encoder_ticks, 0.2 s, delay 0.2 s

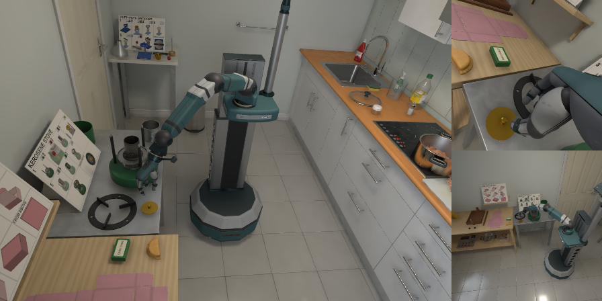R joints 45 63 58 21 19, 623 -520 108, 17 11 -98, 51 -86 -1, 18, tips 15 23 124, 16 70 125, 6 43 75. Torso joints 706. Base. Camera 1567 -424 1070, -77 18 -61, 15 98 10
2555,2766,2705,2288,2260,18,15,23,124,16,70,125,6,43,75,706,0,0,2048

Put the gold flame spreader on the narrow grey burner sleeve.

2548,2798,2672,2282,2259,19,15,23,124,15,70,125,6,43,75,706,0,0,2048
